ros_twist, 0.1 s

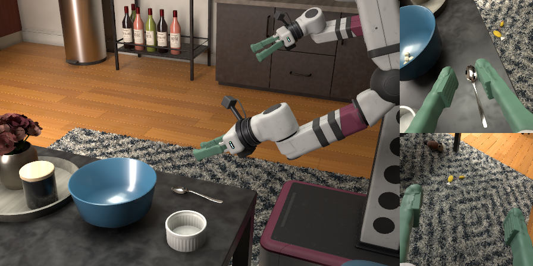R 360 -262 668, 78 38 -50, 42 -91 -3, 100. L 332 307 588, 83 -5 -55, -7 -100 0, 24. Camera -12 1198 1119, 33 -83 -45, -93 -37 0

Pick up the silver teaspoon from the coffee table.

right_twist: {linear: {x: -0.004, y: 0.004, z: -0.036}, angular: {x: 0.00, y: 0.00, z: 0.00}}
right_gripper: {position: 0.100}
left_twist: {linear: {x: 0.001, y: -0.006, z: -0.002}, angular: {x: 0.00, y: 0.00, z: 0.00}}
left_gripper: {position: 0.024}
